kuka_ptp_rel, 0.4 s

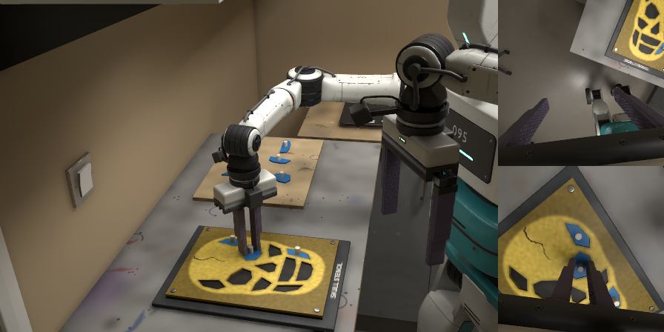R joints 93 27 -95 77 94 -88 124, 541 -148 38, 0 -1 -100, -96 -29 1, 23. L joints 152 45 -122 103 133 -98 49, 374 234 289, 0 0 -100, 0 -100 0, 128. Torso joints 370. Base. Camera 754 873 779, -19 -87 -46, -97 24 -6

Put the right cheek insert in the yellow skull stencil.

R: PTP_REL {A1 1.72, A2 0.14, A3 1.19, A4 0.19, A5 1.04, A6 -2.24, A7 0.10}
R: GRIP(22.6)
